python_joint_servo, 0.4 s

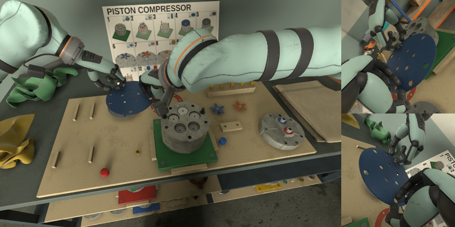R joints 110 49 -78 117 82 -67 79, 493 43 160, 10 9 -99, 73 67 13, 2, tips 15 28 91, 15 50 91, 5 36 63. L joints 75 62 -38 96 138 -89 -14, 535 148 158, 1 -12 -99, -5 99 -12, 2, tips 14 -28 91, 15 -50 91, 5 -37 62. Torso joints 154. Base. Head -1 37. Camera 208 0 459, 62 -1 -78, -2 -100 0
right.servo_j([1.917, 0.862, -1.363, 2.037, 1.430, -1.169, 1.380])
right.gripper.move(0.002)
right.move_thumb(0.015, 0.028, 0.091)
right.move_index(0.015, 0.050, 0.091)
right.move_middle(0.005, 0.036, 0.063)
left.servo_j([1.301, 1.086, -0.667, 1.672, 2.407, -1.561, -0.240])
left.gripper.move(0.002)
left.move_thumb(0.014, -0.028, 0.091)
left.move_index(0.015, -0.050, 0.091)
left.move_middle(0.005, -0.037, 0.062)
torso.move(0.154)
base.move(0.000, 0.000, 0.000)
head.move(-0.017, 0.646)

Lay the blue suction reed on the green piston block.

right.servo_j([1.877, 1.153, -1.361, 2.285, 1.441, -1.121, 1.350])
right.gripper.move(0.000)
right.move_thumb(0.017, 0.036, 0.087)
right.move_middle(0.005, 0.036, 0.062)
left.servo_j([1.388, 0.965, -0.763, 1.796, 2.242, -1.430, -0.063])
left.gripper.move(0.000)
left.move_thumb(0.016, -0.035, 0.087)
left.move_index(0.015, -0.050, 0.092)
torso.move(0.155)
